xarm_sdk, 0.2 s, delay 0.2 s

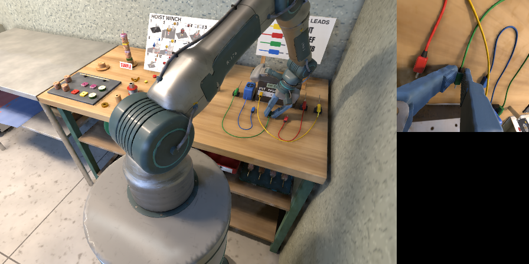R 571 -271 15, 3 29 -96, 10 95 29, 13. Base. Camera -261 -171 643, 71 18 -68, 23 -97 -2
arm.set_servo_cartesian([571.4, -270.8, 15.1, 162.9, 0.1, 174.2])
arm.set_gripper_position(125)
base.move(0.0, 0.0, 0.0)

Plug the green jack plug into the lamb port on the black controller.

arm.set_servo_cartesian([591.4, -295.2, 54.5, 162.9, 0.2, 171.4])
arm.set_gripper_position(1)
base.move(0.1, -0.2, 0.0)
